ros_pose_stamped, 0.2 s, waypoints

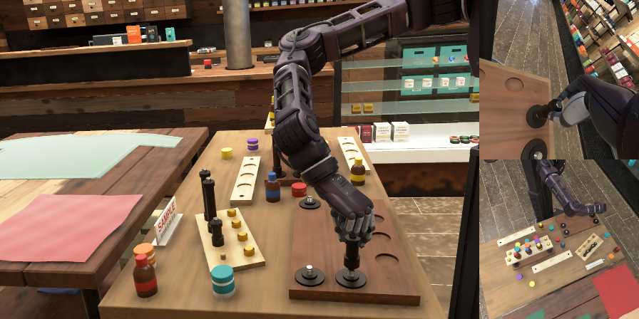R 455 -59 108, 0 0 -100, -29 96 0, 11, tips 13 24 105, 13 56 105, 6 38 53, -8 35 47, -18 35 43. Base. Camera 916 335 477, -50 -80 -34, -83 55 -7
pose: {position: {x: 0.4545, y: -0.0585, z: 0.1079}, orientation: {x: 0.145, y: -0.989, z: -0.002, w: 0.000}}
gripper: {position: 0.0108}
thumb: {thumb_x: 0.0130, thumb_y: 0.0236, thumb_z: 0.1045}
index: {index_x: 0.0128, index_y: 0.0558, index_z: 0.1053}
middle: {middle_x: 0.0055, middle_y: 0.0381, middle_z: 0.0530}
ring: {ring_x: -0.0081, ring_y: 0.0354, ring_z: 0.0471}
little: {little_x: -0.0185, little_y: 0.0353, little_z: 0.0425}
base: {forward: 0.0000, left: 0.0000, turn_left: 0.000}

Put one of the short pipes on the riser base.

pose: {position: {x: 0.4544, y: -0.0584, z: 0.1067}, orientation: {x: 0.145, y: -0.989, z: -0.002, w: 0.000}}
gripper: {position: 0.0000}
thumb: {thumb_x: 0.0170, thumb_y: 0.0563, thumb_z: 0.0889}
index: {index_x: 0.0190, index_y: 0.0227, index_z: 0.0878}
middle: {middle_x: 0.0055, middle_y: 0.0382, middle_z: 0.0530}
ring: {ring_x: -0.0082, ring_y: 0.0346, ring_z: 0.0479}
little: {little_x: -0.0183, little_y: 0.0354, little_z: 0.0424}
